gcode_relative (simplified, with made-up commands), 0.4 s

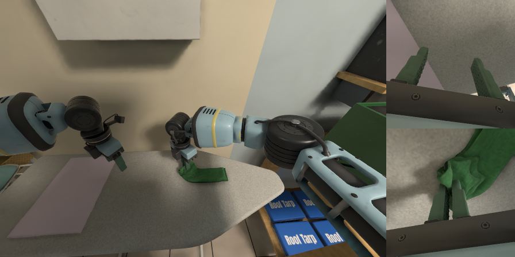R 482 42 910, -11 -10 -99, -70 -70 15, 7. L 425 285 1003, 0 0 -100, -49 -87 0, 66. Base. Head 2 40. Camera 162 2 1391, 76 2 -65, 3 -100 0

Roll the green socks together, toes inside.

T1 G91 G1 X-8.6 Y-15.1 Z18.2 A16.2 B-15.2 C8.6 S5.9
